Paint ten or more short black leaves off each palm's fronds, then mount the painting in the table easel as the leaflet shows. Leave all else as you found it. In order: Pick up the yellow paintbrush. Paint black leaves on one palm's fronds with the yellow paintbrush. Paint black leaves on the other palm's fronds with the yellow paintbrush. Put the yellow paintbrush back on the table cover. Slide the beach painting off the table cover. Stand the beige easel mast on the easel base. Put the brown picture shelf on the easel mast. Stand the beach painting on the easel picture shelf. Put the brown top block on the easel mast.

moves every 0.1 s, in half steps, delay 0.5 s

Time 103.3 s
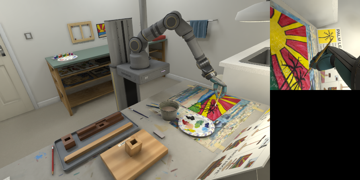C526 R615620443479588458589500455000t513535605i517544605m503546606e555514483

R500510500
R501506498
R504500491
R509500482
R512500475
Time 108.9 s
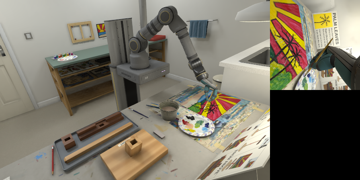C526 R600617434474588460584500446000t513535605i517544605m503546606e550509481

hold
hold
R498504499
R498510499
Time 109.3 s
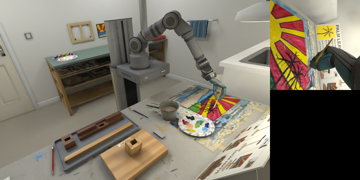C526 R612620439478588459588500453000t513535605i517544605m503546606e555514482

R498510499
R501506498
R507502495
R512500488500498500500
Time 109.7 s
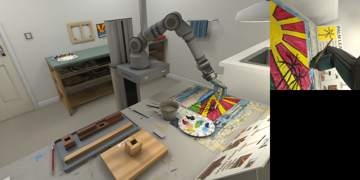C526 R613621439478588459588500453000t513535605i517544605m503546606e555514482

R518500482
R520496478
R515490483
R508484488
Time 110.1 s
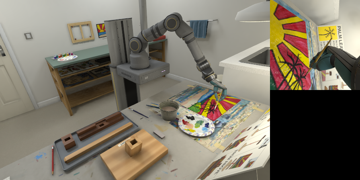C526 R613622439478588459588500453000t513535605i517545605m503546606e556516482

R494486495
R481492497501502498500
R473498500500504500500
R472502502
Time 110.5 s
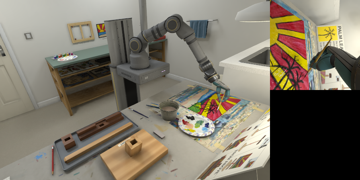C526 R616622436478588458589500454000t513535605i517544605m503546606e556518481

R480506504500502500500
R487512503
R497512501
hold
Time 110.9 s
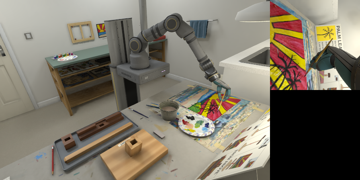C526 R614620435478588459588500453000t513535605i517544605m503546606e555516481

R507502495
R512500488
R519498480
R520498478
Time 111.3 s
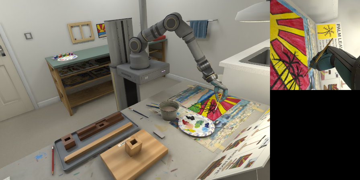C526 R612622436478588459588500452000t513535605i517544605m503546606e555516481

R514490480
R507482486
R502476492
R500476496
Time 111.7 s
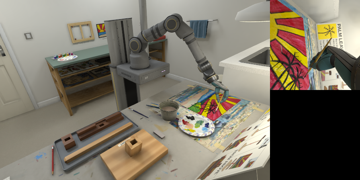C526 R614622434477588459588500452000t513535605i517545605m503546606e556517481

R499484497
hold
hold
hold
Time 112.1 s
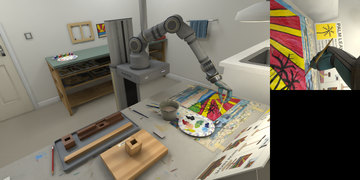C526 R616620431477588459588500452000t513535605i517544605m503546606e555517480

R501500498498496504500
R504500497494494508500
R506502496490488515500
R510504494485484522500
R511508492482480527500
